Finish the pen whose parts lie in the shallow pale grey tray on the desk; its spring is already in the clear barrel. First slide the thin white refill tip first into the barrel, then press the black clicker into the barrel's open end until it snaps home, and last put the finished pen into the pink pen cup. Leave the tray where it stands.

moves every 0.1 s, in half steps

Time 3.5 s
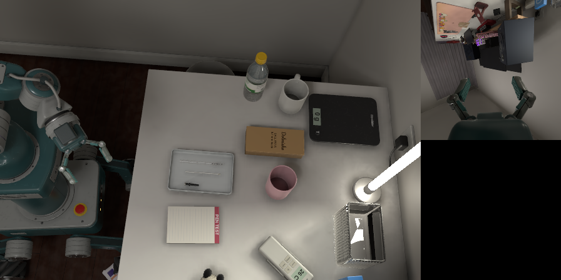C567 R446709322557530423582492557070

R500498498
B500503500
B500511500
B501523500
B501535499
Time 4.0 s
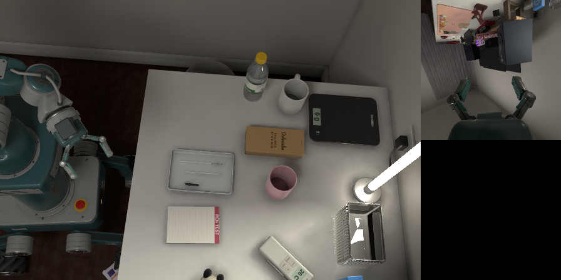C567 R446709327557530423582492557070

R499496512 B502545499
B502552499
B502558499
B502562499
B502564499
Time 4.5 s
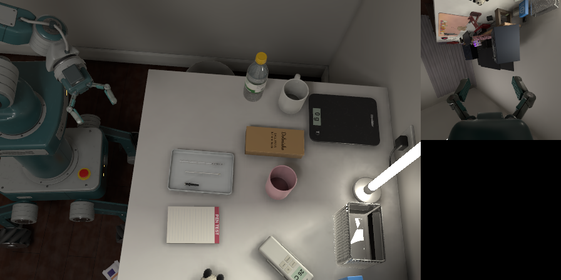C567 R445709356557530423582492557070

B502565499
B502563499
B502559499
B502554499
B501546499
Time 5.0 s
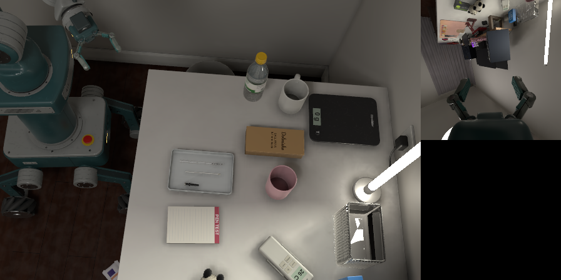C567 R444709390556530423582492557070

B501537500
B501527500
B500516500
hold
hold
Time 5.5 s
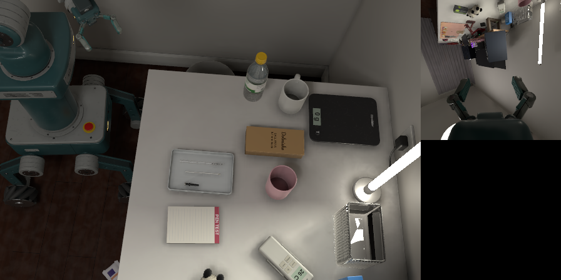C567 R444709402556530423582492556070

hold
hold
hold
hold
hold
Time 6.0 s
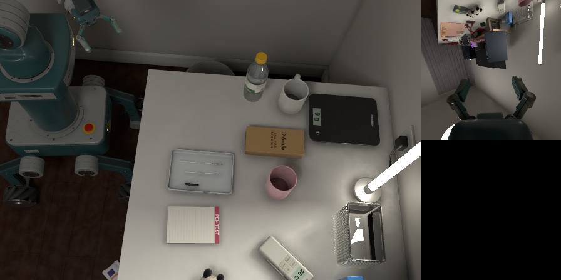C567 R444709402556530423582492557070

hold
hold
R504504496504504498500
R507512491510508495500
R513524485515514493500
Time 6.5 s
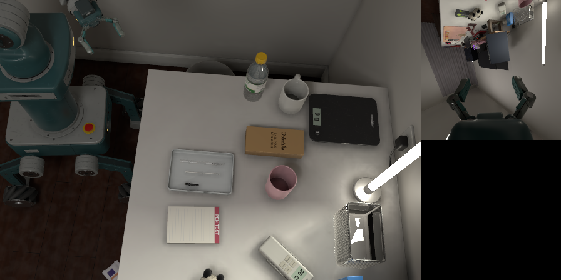C567 R445711401554532422584487552070

R518534478519520490500
R522540476523524488500
R522540476525524488500
R522540476525524488500
R522538478525524488500
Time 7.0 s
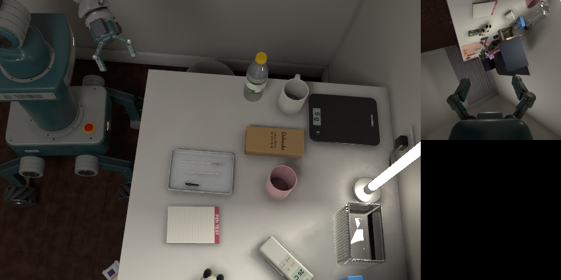C567 R450722395541543420590470530070

R522540478525524488500
R522540478523524488500
R522540478523524488500
R522538478525524488500
R520538478525524488500
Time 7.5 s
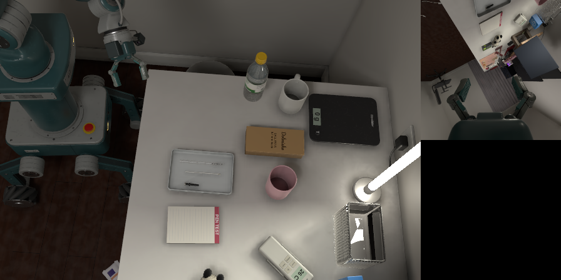C567 R457734389527559424589455497070

R522540478525524486460
R522540478525524486460
R522538478525522488460
R520538478523522488460
R520538478523524488469
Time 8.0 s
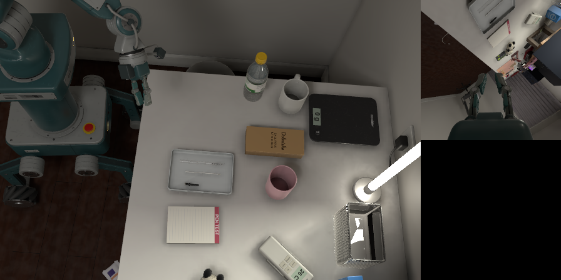C567 R463745383520571433580449470020

R522538478525524488500
R522538478525522488500
R520538480523522486500
R522538480523524486500
R522538478525524488500
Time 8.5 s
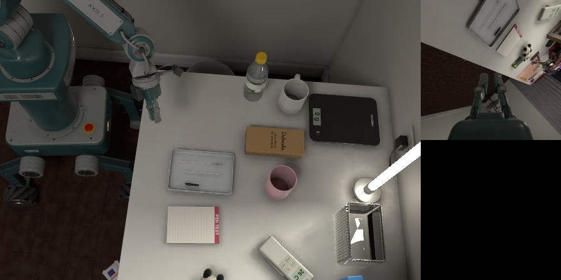C567 R470758377515584448562451439010

R522538478525524488500
R522538480525524486500
R520538480525524486500
R522538480525522488500
R522538480523522488500
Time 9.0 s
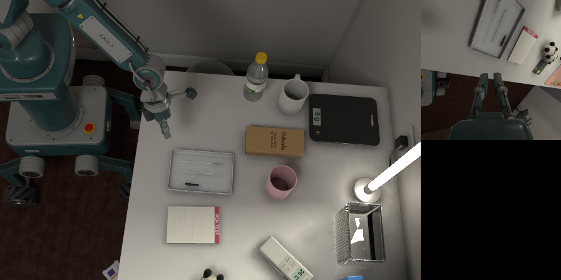C567 R477769371515593465540462417010

R522538478523524488500
R520538478525524486500
R520538480525524486500
R522536480525524486500
R522536480525524488500
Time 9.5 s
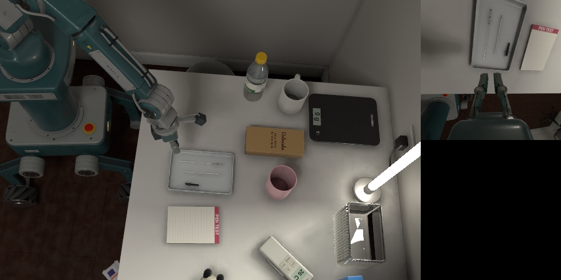C567 R484781366521596483515480403010

R522536480523522488500
R522536480523522486500
R520534480523522488500
R515526487517516490500
R507516493511510493500
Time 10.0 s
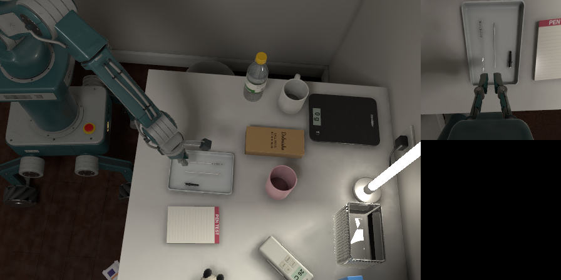C567 R489790361528596497496498400010

R502506498506506495500
R500498500
hold
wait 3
R496494502
hold
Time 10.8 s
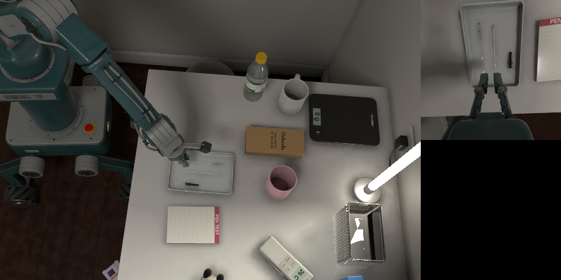C567 R489791361529596498494500400010

R496494502
hold
R498496502
hold
R500500502
R502504500499500494500
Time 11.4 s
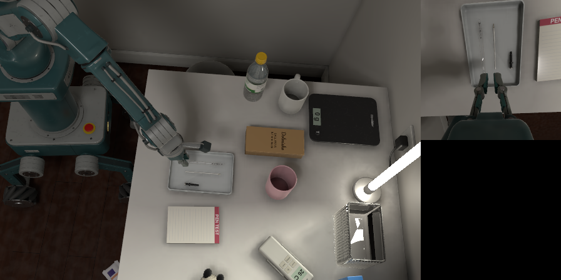C567 R489791361530595498494500400010

R504512498499500486500
R505524494498500478500
R507530491498502476500
R505528492498502478500
R505524494498500478500
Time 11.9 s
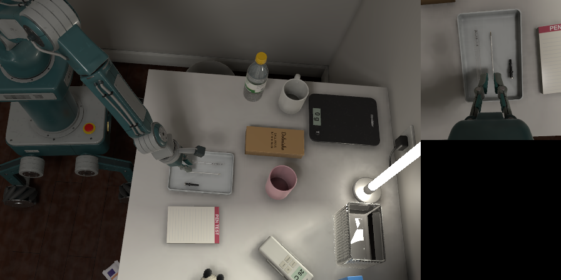C567 R491797359546589497493500400010

R505524494498500480500
R505522494498502482500
R502522496499502488500
R500520500499500494500
R500514500
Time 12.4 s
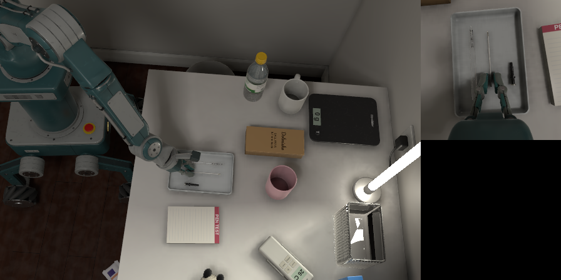C567 R493805358557582496492500400010

R500508500
R498506502
hold
R498508502
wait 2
R498504502
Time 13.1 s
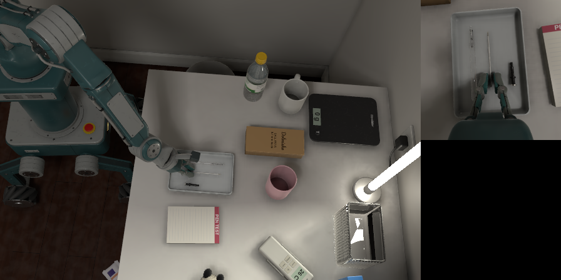C567 R493805358558582496492500400010

hold
hold
R498502502500500502495
R498502502500500502495
R498502502500500500495
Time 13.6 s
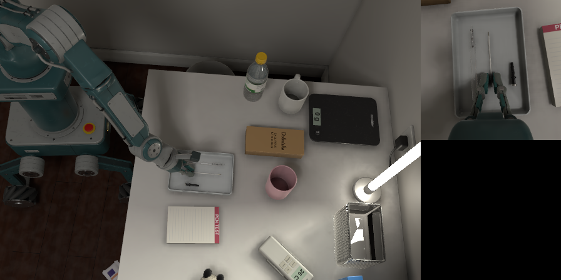C567 R493805358557582496492500400002

R498502500498500500494
hold
hold
hold
hold
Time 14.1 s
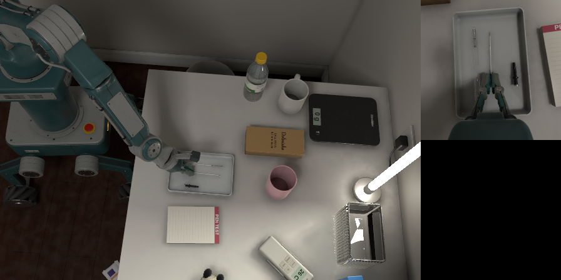C567 R493805358557582495492500400001

R498492502
R496478502500500502500
R488462503500500504500
R474456506501500508500
R453462512501500516500
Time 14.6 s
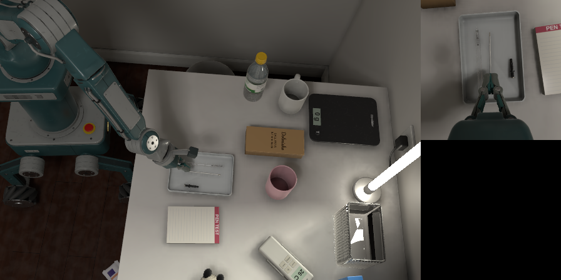C567 R489798359553585496492500400000

R459480512501500514500
hold
hold
hold
hold
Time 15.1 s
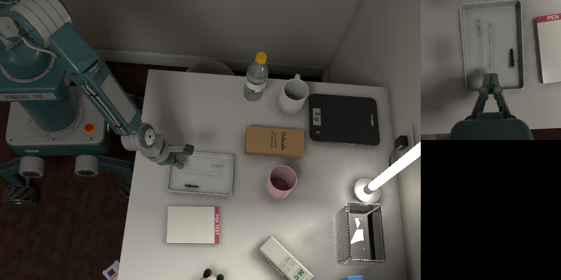C567 R485797360549587496492500400000

hold
hold
hold
hold
R498496500500500500510
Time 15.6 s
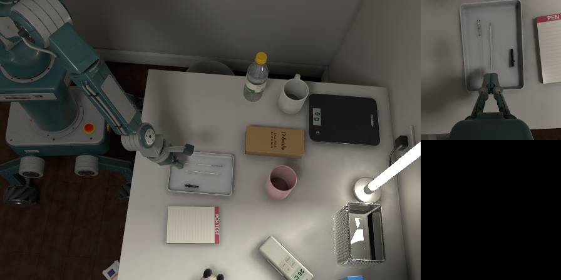C567 R485797360549587496492500400000

R504500500500500498509
R512504499499502494500
R520510498499504490500
R526516496499504488500
R524518496499502490500
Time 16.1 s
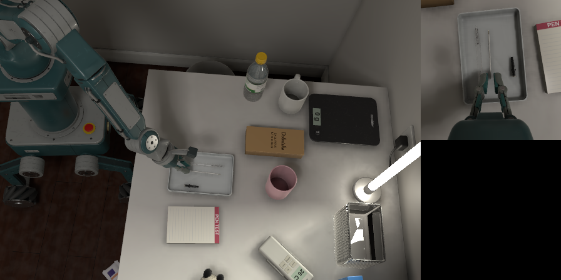C567 R490801359555583494490500401009

R516518499499502492500
R508516499
R502516502
R498510502
R498506500
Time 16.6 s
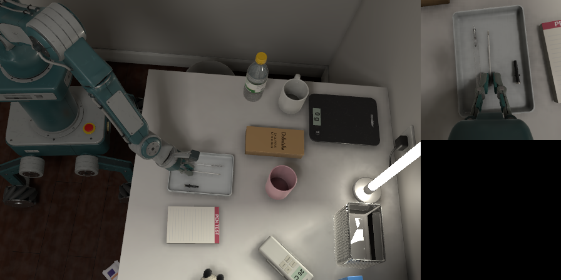C567 R492805359557582494489500401008

R498502500
hold
hold
R498502500500500500495
hold
R498502500500500502494
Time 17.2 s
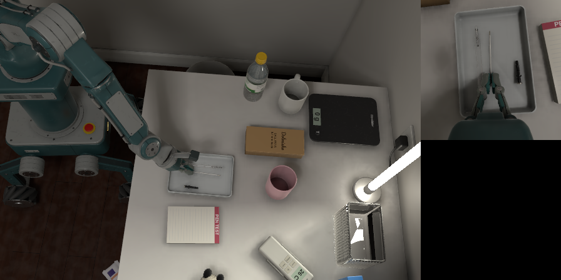C567 R492805359558582494489500401002

hold
hold
hold
hold
R498492502
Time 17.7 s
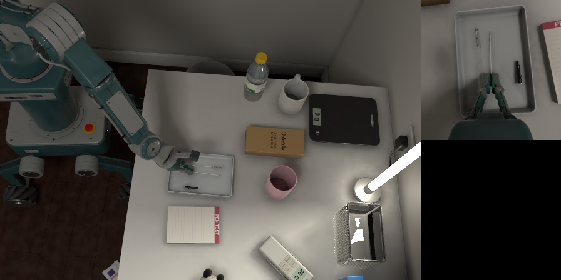C567 R492805359557582494489500401002

R496478502
R488462503498500502500
R474456504501498508500
R451462510501498516500
R429474516502498524500
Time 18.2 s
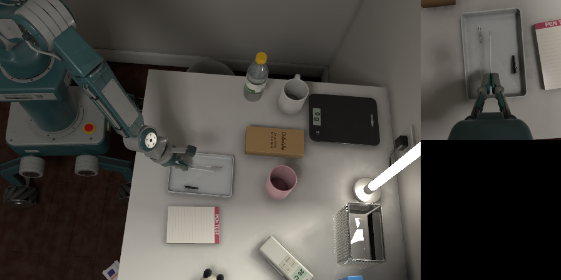C567 R488798359553584495490500400002

R419478519502498528500
R417480517503498530500
R415482517503496530500
R417482517503496530500
R443492513502498522500
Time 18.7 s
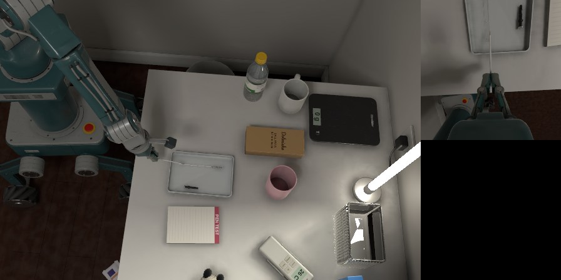C567 R465792364528596498493500400002

R472506506501500512500
R494512503501500506500
R502508502
R502502502
hold
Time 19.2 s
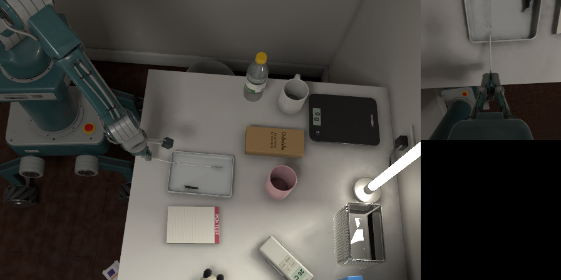C567 R462795365522598499494500400002

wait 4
R498498498
hold
R498496500
hold
hold
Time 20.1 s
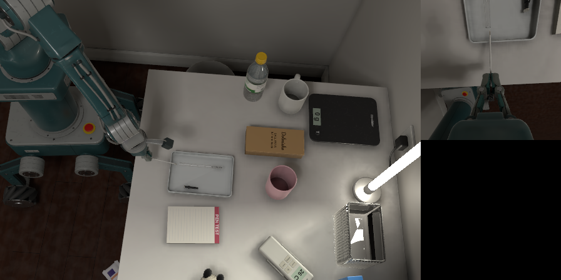C567 R462795365522597499494500400002

R502498502
R504500502
R508500501
R510502501500498498500
R514504501500498496500
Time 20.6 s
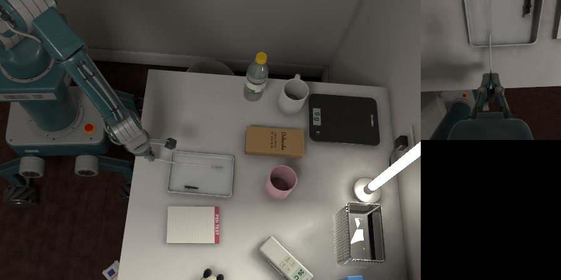C567 R464796365523597499494500400002

R516504501499500494500
R518506500499500488500
R520508500498500482500
R522510498500500480500
R524510498500500480500
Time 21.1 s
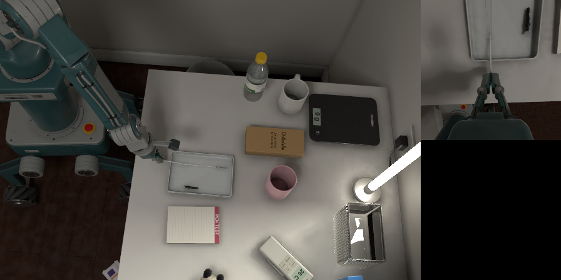C567 R471799365536593499494501400002

R526508498498500478500
R530506499498500478500
R534506497498500482500
R540502497499500484500
R536500499499500490500
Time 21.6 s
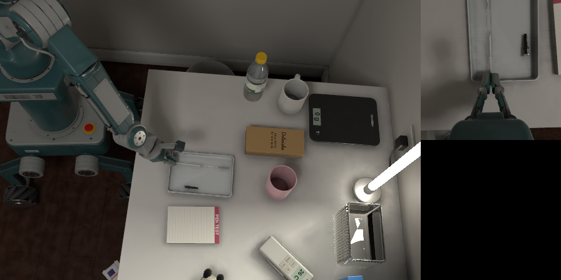C567 R480802364550586497494500400002

R532500499499500492500
R528504500499500492500
R524506500499500490500
R516504501499500492500
R510502501499500494500
